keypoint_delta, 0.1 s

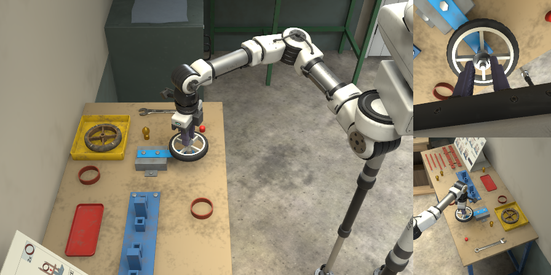R -57 904 935, 0 100 0, 43 0 90, 26. Base. Camera 1013, 0 69 72, 100 0 0

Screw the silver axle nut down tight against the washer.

R500500500522501496478500505
